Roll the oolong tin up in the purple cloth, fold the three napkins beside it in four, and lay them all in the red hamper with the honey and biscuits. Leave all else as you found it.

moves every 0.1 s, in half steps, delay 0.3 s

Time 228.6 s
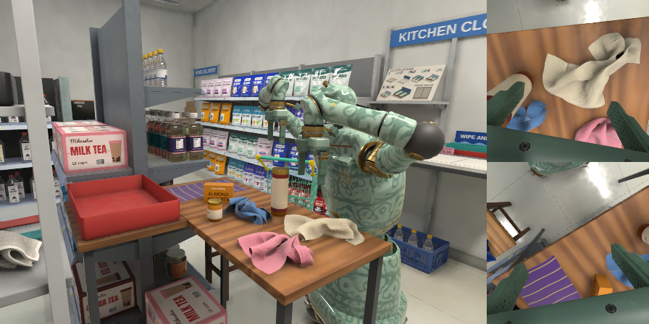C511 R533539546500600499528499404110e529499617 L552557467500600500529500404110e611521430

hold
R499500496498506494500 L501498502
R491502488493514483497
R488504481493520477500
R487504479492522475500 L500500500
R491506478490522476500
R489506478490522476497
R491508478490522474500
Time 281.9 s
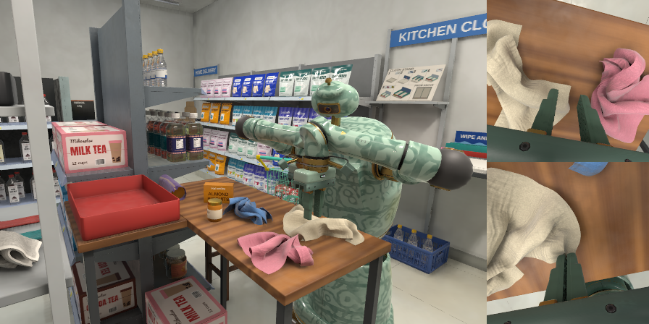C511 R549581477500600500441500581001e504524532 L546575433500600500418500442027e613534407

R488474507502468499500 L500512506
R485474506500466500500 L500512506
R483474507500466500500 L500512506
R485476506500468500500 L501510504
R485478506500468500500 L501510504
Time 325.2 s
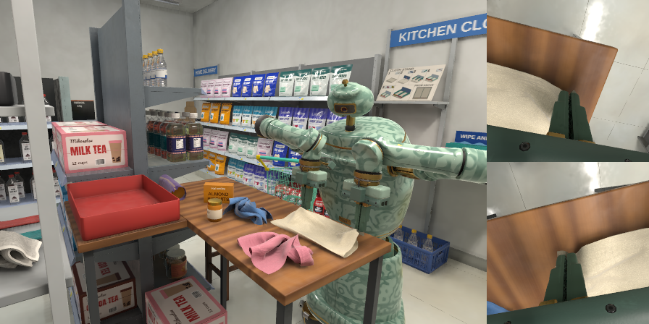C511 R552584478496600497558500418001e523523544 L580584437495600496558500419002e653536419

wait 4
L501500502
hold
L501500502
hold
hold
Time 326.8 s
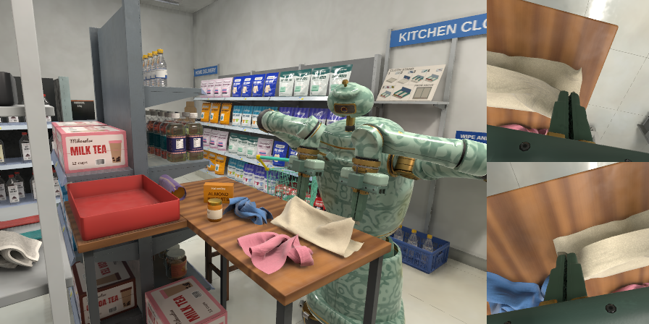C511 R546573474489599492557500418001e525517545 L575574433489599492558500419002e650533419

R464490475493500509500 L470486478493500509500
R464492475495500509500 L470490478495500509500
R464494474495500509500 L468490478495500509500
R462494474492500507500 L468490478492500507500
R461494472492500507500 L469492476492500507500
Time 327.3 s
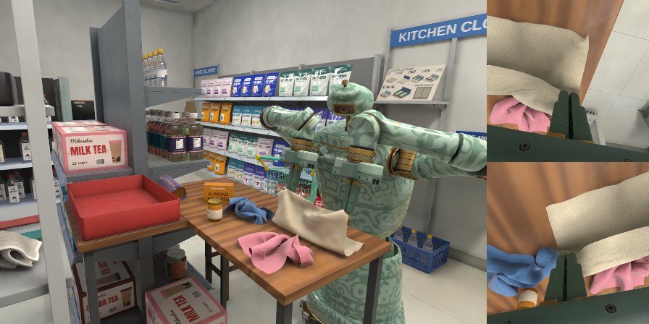C511 R536567467481597487558500418001e528514544 L566567427481597487558500418002e646531419

R458496471495500509500 L469494476495500509500
R461498472495500509500 L471496477495500509500
R476498484 L481498486
hold
hold
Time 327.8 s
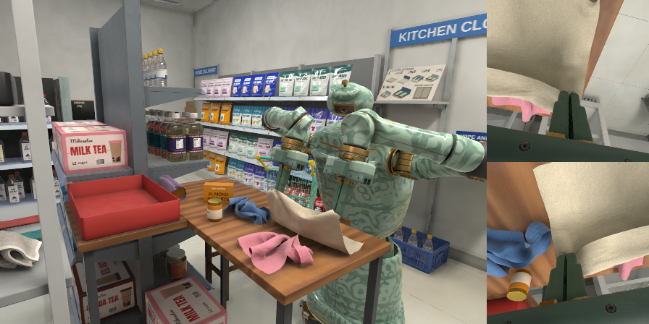C511 R525566459473595482558500418001e530517540 L556566419474595482558500418002e640532419

hold
hold
L501498502
L501496502
hold
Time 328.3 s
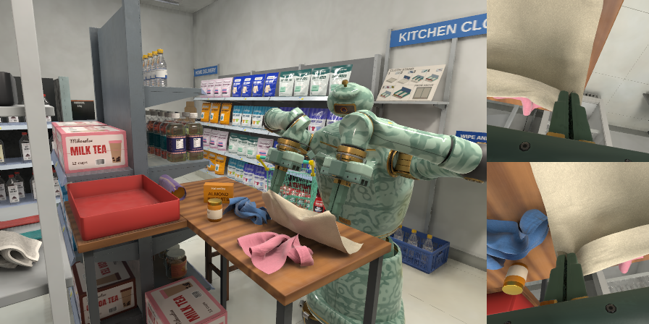C511 R523566458472594481558500418001e530517540 L555566418472594480558500418002e640533419

hold
L501498502
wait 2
R516502513501498497500 L519502514501498497500
R531504524504498494500 L534506525504498494500
R540506529506496493500 L540508531506498493500
R537510528508496493500 L540512529508496493500
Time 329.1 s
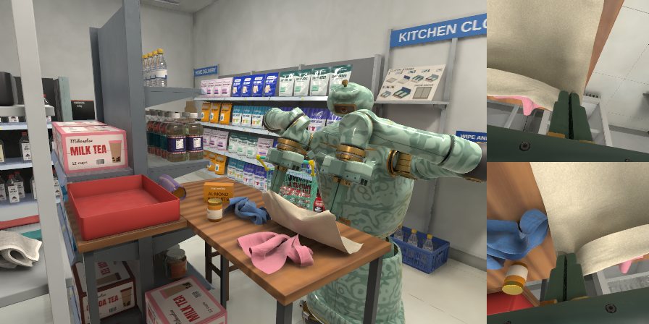C511 R524566458473594481558500419001e530517541 L556566419473594481558500419002e641532419

R534514527508498493500 L536514526508496493500
R534514525508498493500 L534516527508498493500
R534518527507496491500 L535518529507498491500
R534522525507496491500 L536522526507496491500
R531526524507498491500 L534526525507496491500
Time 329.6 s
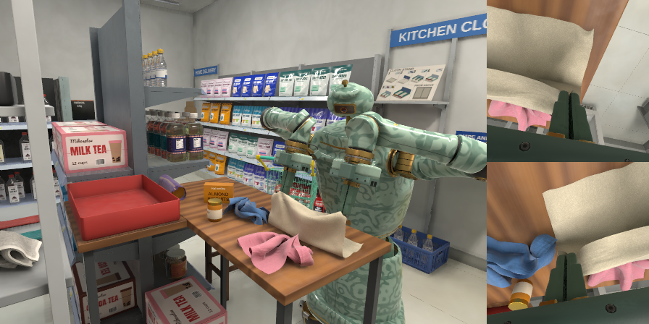C511 R532569465479597485560501420001e528516543 L565569426479597485560501420002e646532419

R531528524509498490500 L533530523509498490500
R526530522508496488500 L528530521509498490500
R522530517508496488500 L523528519508498488500
R516526513507498491500 L516526513507498491500
R512524508506500493500 L513524510505498491500
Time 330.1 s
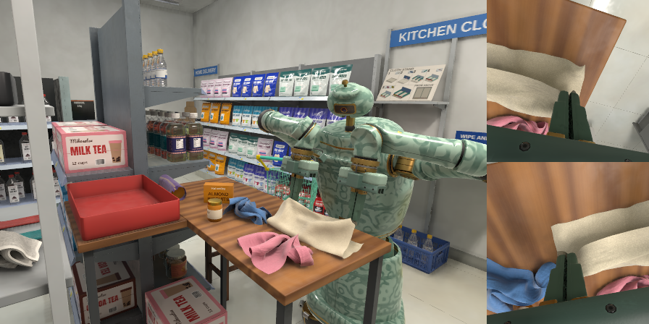C511 R541575471488599492562501422001e525518544 L574576433487599491562501422002e650534419

R509522507506500493500 L510522509505498491500
R509522507505498491500 L508522510505500491500
R507522506505498491500 L507520506506500493500
R506518504504500494500 L506518504506500493500
R503510503503500497500 L503512503
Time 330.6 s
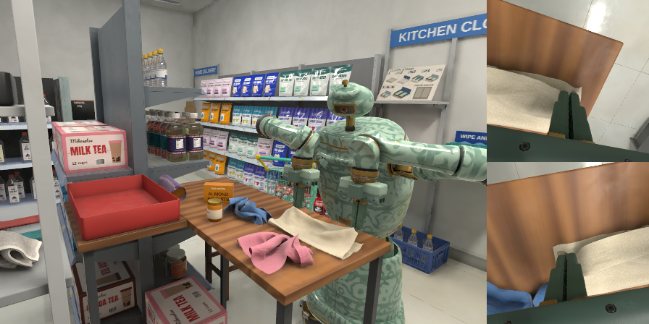C511 R544583474496600497564501423001e524522544 L578583436496600497564500423002e650535419

hold
hold
hold
hold
R493484492498502501500 L487482488499502503500
R485468484497504503500 L474468478497502503500
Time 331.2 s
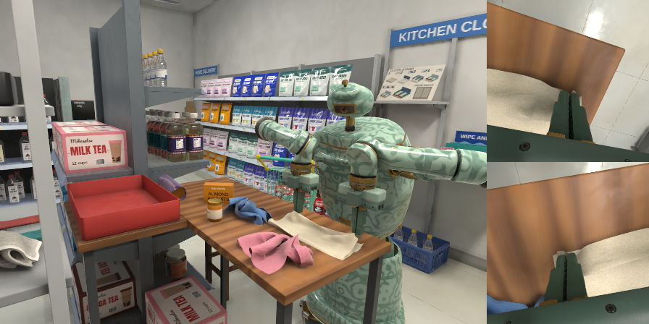C511 R545586474500600500564500423001e523525543 L579586436500600500564500423002e649537418

R483462483498504505500 L471460477495504504500
R485460484496504506500 L474460478495504504500
R486458486495504504500 L479458480496504506500
R489456489495504504500 L481456484498504505500
R493454492498504505500 L484454487495504504500
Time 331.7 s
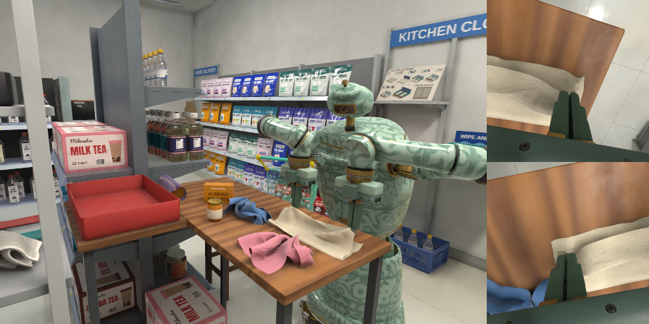C511 R542580471497600499562500421001e525523542 L573580432497600498562500421002e646535419

R493454494498504505500 L487452490495504504500
R496454495496504506500 L493452492496504506500
R497450497496504506500 L496450495496504506500
R500446500494502507500 L499448498494502507500
R503442503495500509500 L503444501495500509500
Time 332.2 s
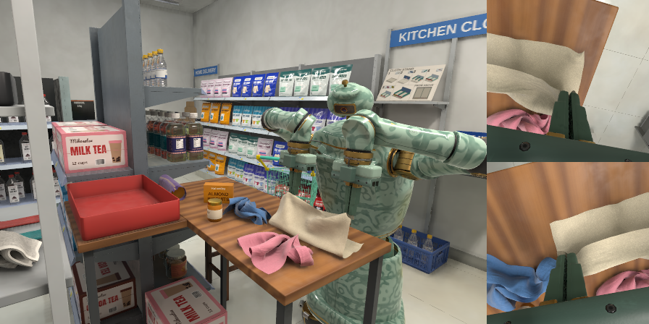C511 R539567468493600495558500419001e530515542 L569567428492600495559500419002e643529420

R504438505493500509500 L506436504493500509500
R509436505493500509500 L509434507493500509500
R512434508493500509500 L511436511493500509500
R514438509493500509500e516470513 L513438510493500509500
R513444512494500511500 L514444509493500509500
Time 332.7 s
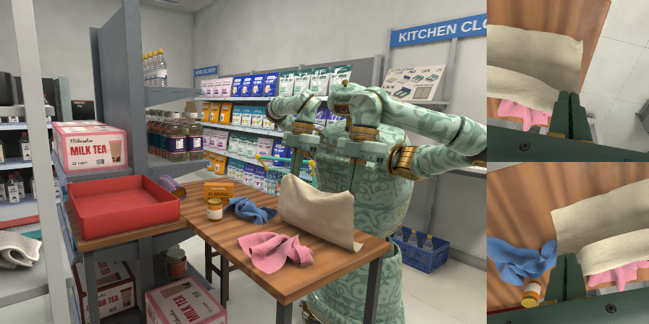C511 R540553469486599490558500418001e533508544 L569553428485598490558500418002e645524422

R513452512496500510500 L515452511495500509500
R515460511496500506500 L515460511496500506500
R518466512497500503500 L518466512497500503500
R519470514497500503500 L519470514497500503500
R521470515497500503500 L521470515497500503500
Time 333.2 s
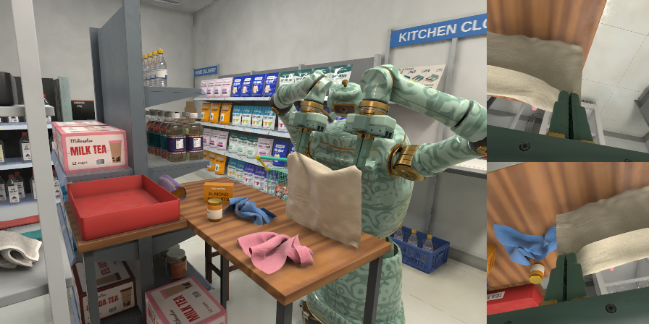C511 R544537472477596484558500418001e538498549 L573537431477596484558501418002e650516425

R523472515497500503500 L522472517497500503500
R522474517499500503500 L522476517
R524478518499500503500 L524480518499500503500
R527482519499500503500 L527482519499500503500
R527488519497500503500 L527486519499500503500
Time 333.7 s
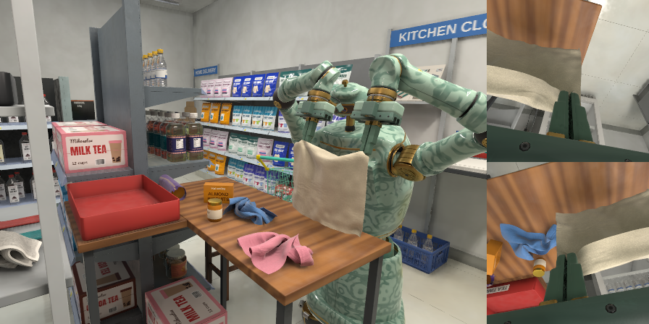C511 R549530475475595482558500418001e541494552 L578530434474595482558500418002e653513426

R525492520 L525490520497500503500
R516494513499500503500 L516494513
hold
hold
hold
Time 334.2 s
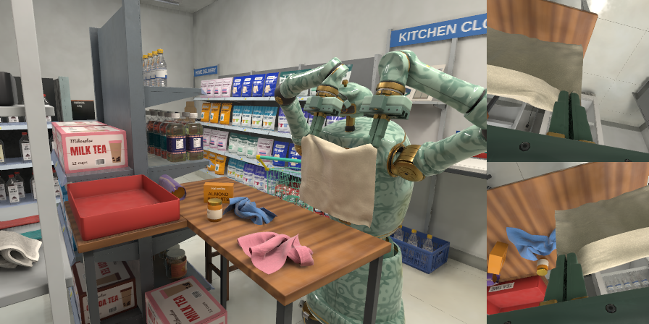C511 R555527480472594480558500418001e542490555 L584527439471594480558500418002e659512428

R508502499 L508500499
R516504496 L516502498
R517504495 L517506495
R513506495 L513508495
R509510494 L509510494
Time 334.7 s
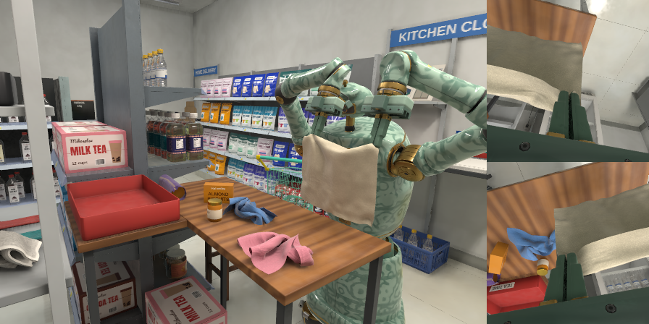C511 R557527479472594480558500418001e544490555 L586527439472594480558500418002e661513428

R509512494 L509512494
R507514497 L507512497
R504514499 L504514499
R497516497501500497500 L497516497501500497500
R491522493 L491522493
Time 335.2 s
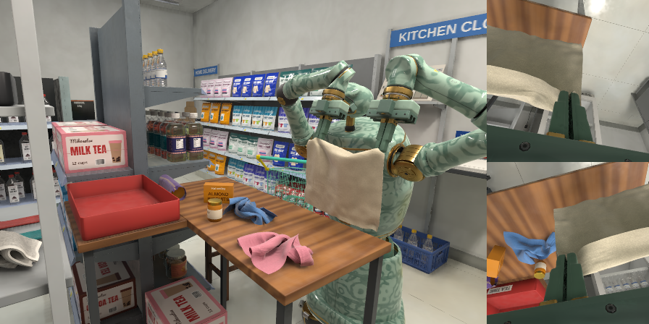C511 R560530478472594480558500418001e544491553 L589530437472594480558500418002e663516427

R482526488501500497500 L482526488501500497500
R476528484501500497500 L476528484501500497500
R473530481501500497500 L473530481501500497500e480520487
R471532481501500497500 L473532481502500499500
R474532482501498497500 L473532481501500497500
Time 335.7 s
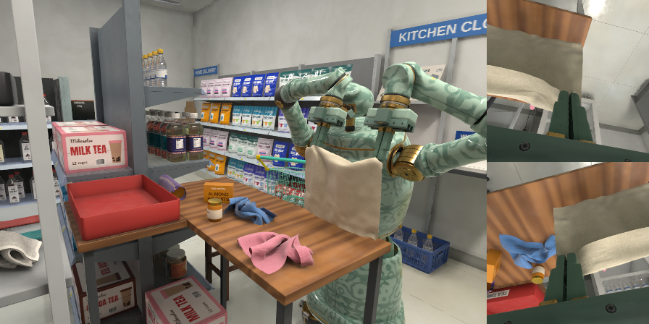C511 R557535475473595481557500418001e542494551 L586536435473595481558500418002e662518425

R474532482501498497500 L474530482501500497500
R473532481503500497500 L474530482501500497500
R473532481 L473532481504500499500
R472532479501500497500 L472534479503500497500
R470534480501500497500 L470534480
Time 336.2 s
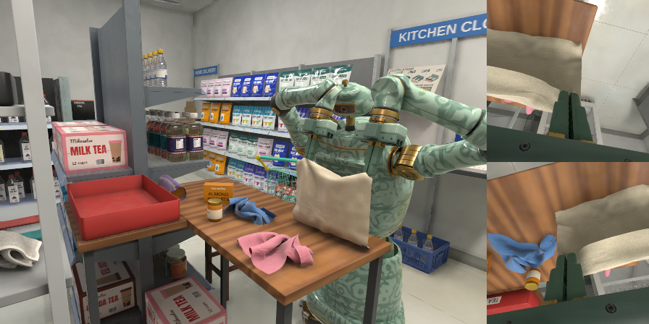C511 R549545470476596483558500418001e538500547 L578545429476596483558500418002e656522423

R470534480501500497500 L470532480501500497500
R472532479501500497500 L470530480
R473528481501500497500 L473530481502500499500
R474528482501500497500 L473528481501500497500
R473528481501500497500 L473526481501500497500
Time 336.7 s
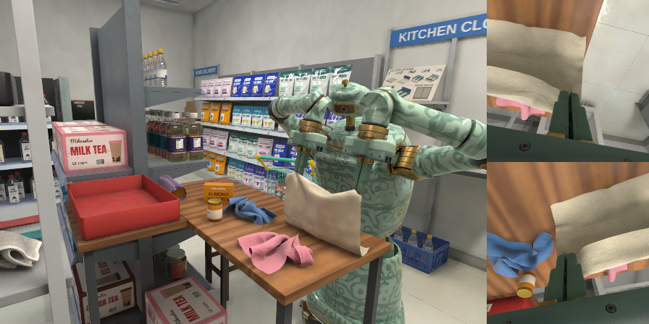C511 R541554464479597485558500418001e536507543 L570554424479597485558500418002e650526421

R473526481501500497500 L474526482
R476524482 L476524482502500499500
R476522482502500499500 L476522482501500497500
R474522482501500497500 L474522482501500497500
R474522482501500497500 L474524482
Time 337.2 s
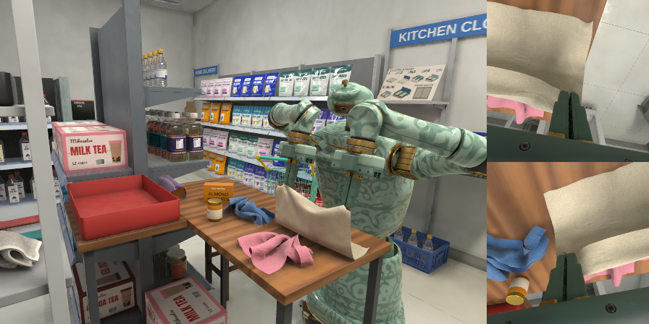C511 R533562458481597487558500418001e536515538 L562563418481597487558501418002e642530420

R474522482502500499500 L476522482501500497500
R476520482502500499500 L476520484
R476520482501500497500 L476520484
R476518482 L476518482502500499500
R479514480500498500500e533546470 L476516484501500497500
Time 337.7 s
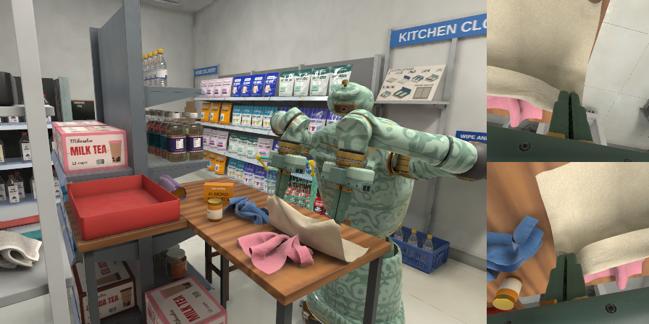C511 R526568454484598489558500418001e538520533 L555569413484598489558500418002e636532420

R487510488e521546477 L477514485
R495506498500500500500e505526491 L486510491500500500500
hold
hold
hold
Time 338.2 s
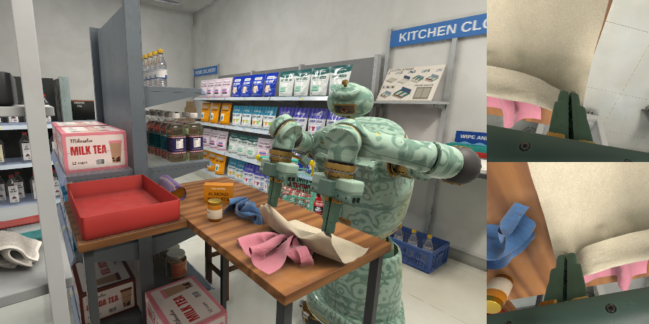C511 R521573450486598490558500419001e545531526 L549574408486598490558500419002e628535421

R500500500
hold
R503498503 L503498503
R513498510 L515496511
R522496517501498497500 L527496519501498497500
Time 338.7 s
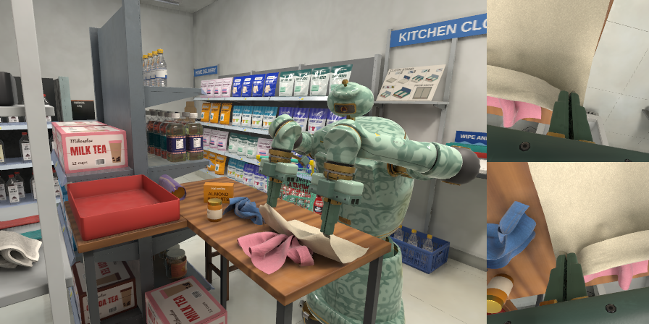C511 R521573450485598490558500418001e545532525 L549574408485598490558500418002e628535421

R528496521 L533496523
R528496521501498497500 L534496525502498499500
R526498522503498497500 L530498522504498499500
R527498519 L530498522503498497500
R524498518502498499500 L528498521503498497500
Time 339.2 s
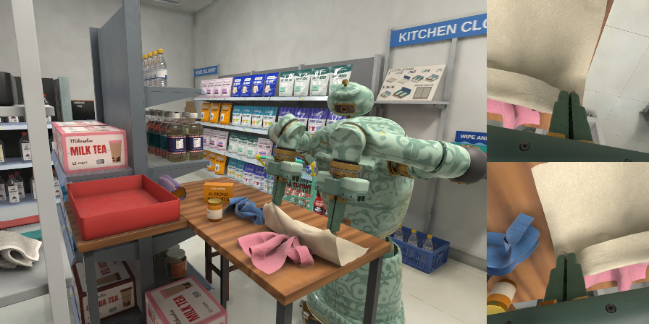C511 R526573454486599490559500419001e536530531 L555573413486599490559500419002e634534420

R524498518501496497500 L527498519501498497500
R523502519502498495500 L527502519503498497500
R523504519504498494500 L525504520504498494500
R522508517506498493500 L524508518506498493500
R524512516506500493500 L524512518506500493500
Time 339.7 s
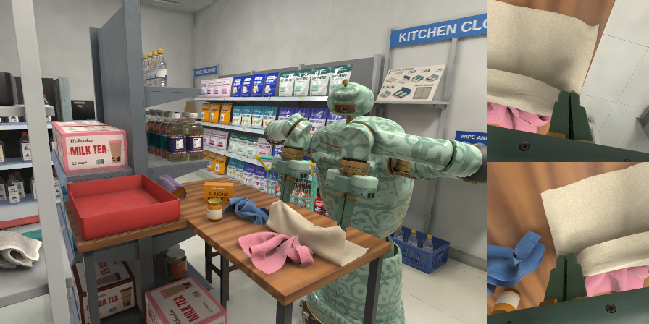C511 R532573459489599491561500420001e531529534 L562574418489599492561501420002e640534419

R523516515504500494500 L524516516504500494500
R521520515504498494500 L522518517504498494500
R519522516504498494500 L522522517506498493500
R519524514506500493500 L521524515506500493500
R520526513506500493500 L520526513504500494500
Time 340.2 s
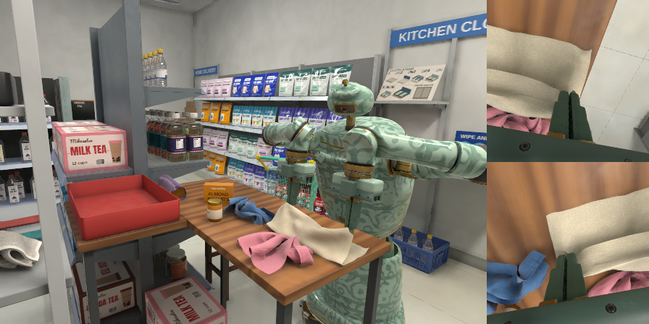C511 R538577463495600496561500421001e529531536 L569577423494600496562501421002e644534419

R519526514504498494500 L518526512504500494500
R510516509e492520501 L510516509
L504504505
hold
hold
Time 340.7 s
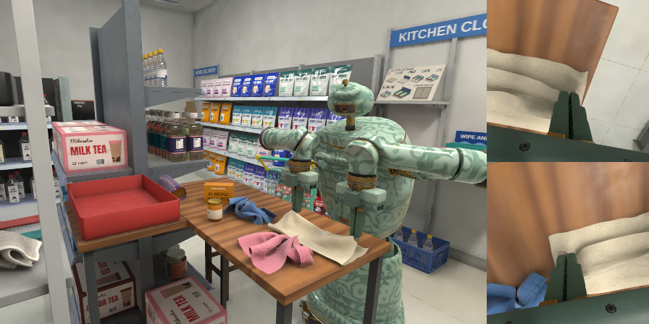C511 R542583466499600499562500422001e527536536 L573584426500600500562500421002e646537418

hold
hold
hold
L500500500
hold
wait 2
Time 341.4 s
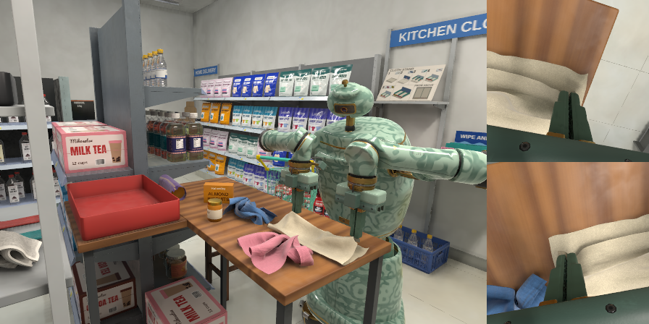C511 R542583466499600499562500422001e527536536 L573584426500600500562500421002e646537418

R506506504 L504504505
R509514505 L510512509500498500500
R507516508502500499500 L513516510
R507516508 L510516509
R507516508 L510516509
R507516506 L510516509
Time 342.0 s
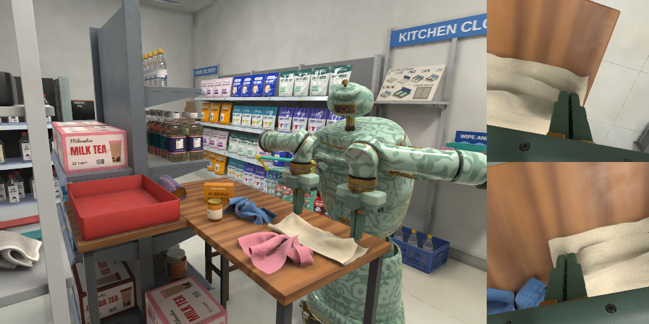C511 R543585466499600499562500422001e526537536 L574585426500600500562501422002e646537418

R509516505 L510516509
R509516505 L510514509
R504510505 L507508506
L503502503
hold
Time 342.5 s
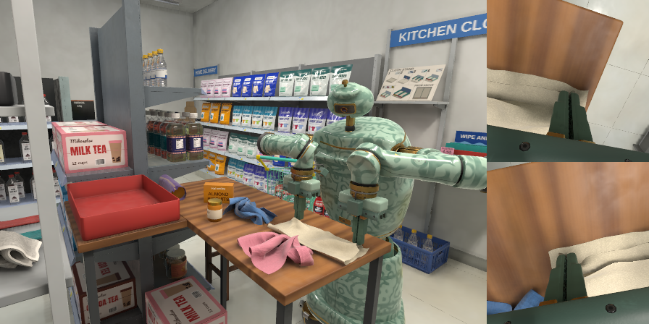C511 R545590468500600500562500422001e525541537 L577591429500600500562500422002e649540418

R503498501
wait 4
R502498499
hold
hold
R501498502
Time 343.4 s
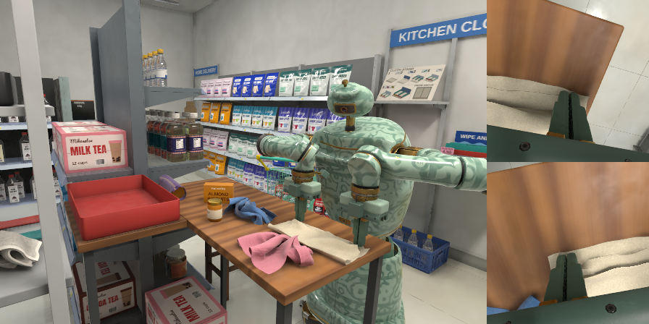C511 R545591468500600500562500422001e525541537 L577591429500600500562500422002e650540418

R500498504500500500513 L502500499500500500512
R495498509 L506500493
R494498511500500500512 L507498491500498500507
R495498509 L508498493
R495500509500500500507 L506498493500500500507
R497500508 L506498493
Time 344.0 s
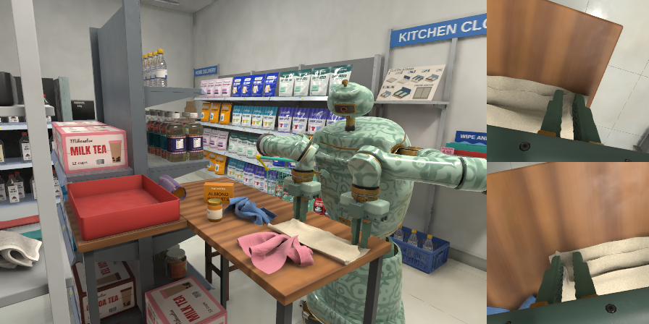C511 R545591469500600500562500422021e524541538 L578592428500600500562501422021e651540418

R498490507 L505490496
R500472506 L506474500
R501460508 L507462502
R503460507 L507458502
R502460506 L507460502
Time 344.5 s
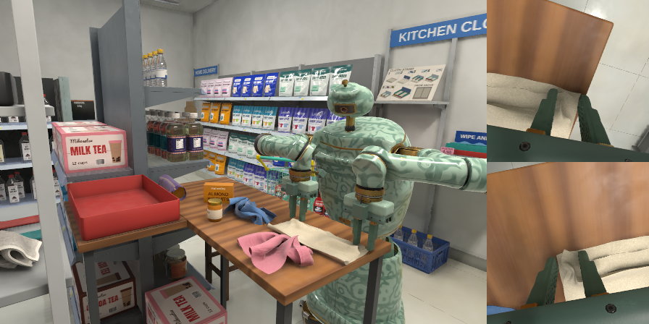C511 R544590471500600500562500422028e522540539 L579591427500600501563501422028e652540418

R502460506 L505460502
R502468506 L504468500
R501484504 L503484501
hold
hold
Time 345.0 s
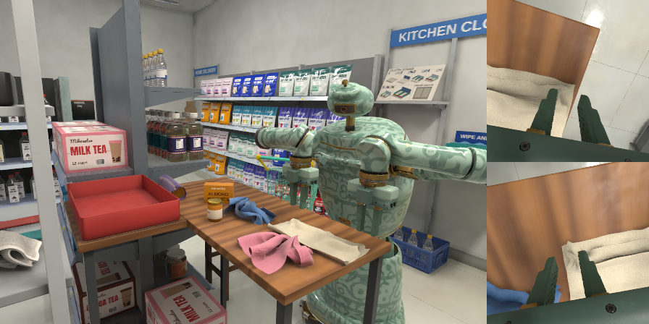C511 R544580472500600500562500422028e523533540 L581580427499600500563501422028e653536419

hold
L499498503
R499498503 L497498503 B500500502
R496498506 L493498505500502500500 B500500504
R493498509500502500500 L489498504 B500500506
R490500513500504500500 L486498508500504500500 B500500508
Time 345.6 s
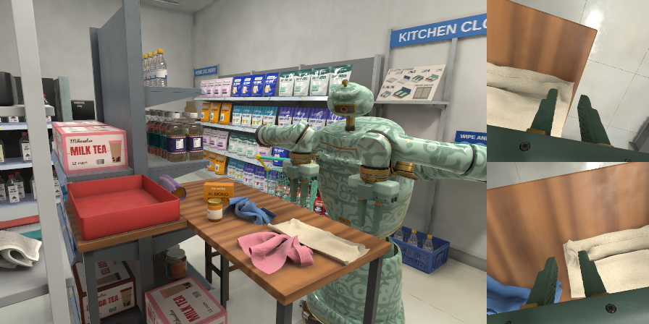C511 R544578472500600500562500422028e523532540 L581579427500600500563500422028e653535419

R487500516500504500500 L482500509500504500500 B500500510
R485498517500506500500 L477500511500504500500 B500500511
R484498519500506500500e481510518 L473498513498506501500 B500500513
R481498523500506500500 L471498514498506501500 B500500515
R480500525500506500500 L469498514500506500500 B500500517
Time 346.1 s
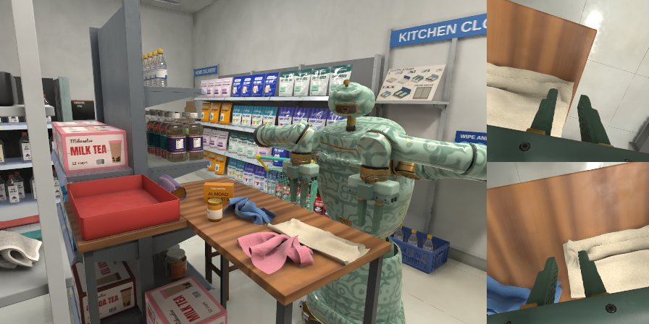C511 R544578472500600500562500422028e521532540 L581579427500600501563500422028e653534419

R476500527500508500500 L466498518500508500500 B500500518
R475498529500508500500 L462498519500508500500 B500500519
R473498530502508499500 L461498520500508500500 B500500520
R474498532502508499500 L459498521501508502500 B500500522
R472500533500508500500 L457498521499510503500 B500500523
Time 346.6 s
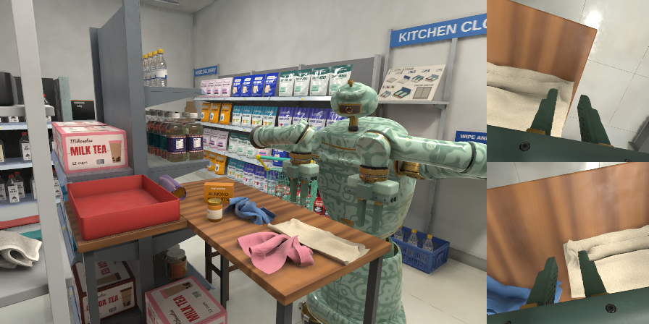C511 R544578472500600500562500422028e516534539 L581579427500600500562500422028e652533420

R470498533500510500500 L456498520498510501500 B500500523
R468498534500510500500 L455498522500510500500 B500500524
R471498535500510500500 L455500522500510500500 B500500524
R471500535501510502500 L453500523500510500500 B500500524
R469500536501510502500 L453498523501508502500 B500500524
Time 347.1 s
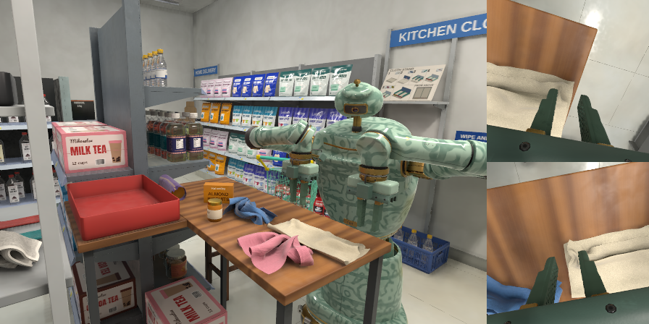C511 R544578473500600500562500422028e512534536 L581578427500600500562500422028e653532421

R468498534500510500500e475508536 L453498523499508503500 B500500524
R468498534502510499500e475510536 L455498522498510501500 B500500525
R471498535502508499500 L455498522500510500500 B500500524
R472498533500508500500 L457498521500510500500 B500500522
R472498533500508500500 L457498521499508503500 B500500522
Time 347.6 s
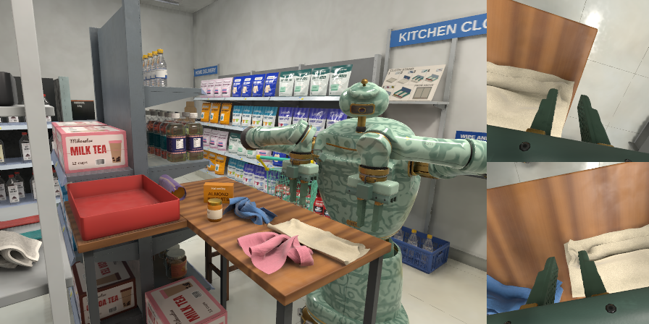C511 R544578472500600500562500422028e508535534 L581579427500600500563500422028e653531423

R474498532500508500500 L461498520499508503500 B500500521
R475498529500508500500 L462498519500508500500 B500500520
R476500527500508500500 L464498517500508500500 B500500519
R479500523502508499500 L467500515500506500500 B500500517
R481498523503506501500 L471500514500506500500 B500500516
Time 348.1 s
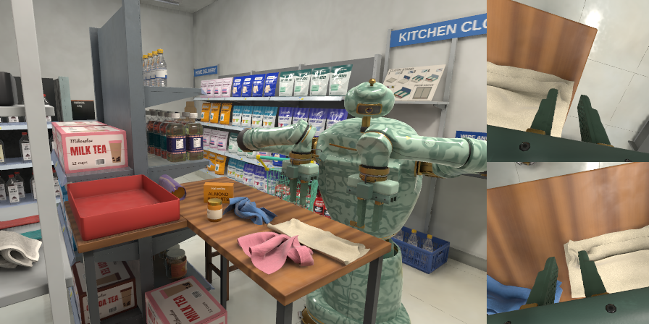C511 R544578473500600500563500422028e505536532 L581578427500600500563500422028e653531427

R482498520501506502500 L474498515498506501500 B500500514
R486498519 L477498513498506501500 B500500512
R487498516500504500500 L480498510 B500500511
R490498513500504500500 L484498509501502502500 B500500509
R491500510 L488498507501502502500 B500500507
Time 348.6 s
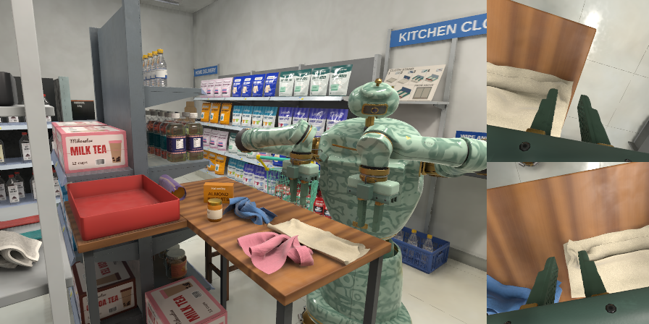C511 R544578472500600500562500422028e504536530 L581579427500600500563500422028e653531430

R495500509500502500500 L491498506500502500500 B500500505
R498498505
R499498503 L498498501
hold
L501498502
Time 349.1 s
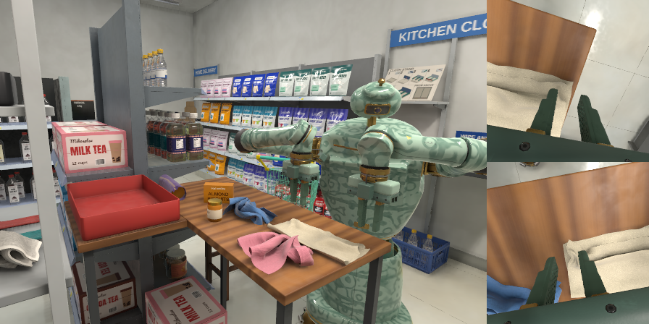C511 R544578472500600500562500422028e503536530 L581579427500600500563500422028e653531431

hold
hold
R497496497500514500500
R491492495500528500500 L501496502
R491490493500534500500
R491490493500534500500 L500494500498500501500
